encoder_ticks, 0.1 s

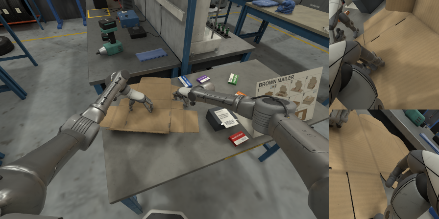R joints 62 26 -80 57 85 -20 -14, 790 -55 10, 14 11 -98, 61 77 17, 34, tips 14 15 122, 16 82 124, 7 47 80, -11 44 72. L joints 46 19 -15 53 67 -85 -75, 704 185 15, -4 -4 -100, -4 100 -3, 104, tips 9 9 133, 25 -112 135, 5 -116 134, -11 -113 131. Torso joints 802. Base. Head 3 49. Camera 130 3 697, 65 4 -76, 6 -100 0
2752,2340,1135,2696,3012,1819,1889,34,14,15,122,16,82,124,7,47,80,-11,44,72,2569,2261,1876,2649,2810,1081,1199,104,9,9,133,25,-112,135,5,-116,134,-11,-113,131,802,0,0,2048,2086,2607

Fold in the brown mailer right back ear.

2751,2333,1136,2689,3015,1822,1889,19,15,23,122,16,81,123,7,47,80,-11,44,72,2575,2255,1869,2616,2809,1088,1188,92,10,6,133,25,-112,135,7,-113,137,-11,-113,131,801,0,0,2048,2086,2607
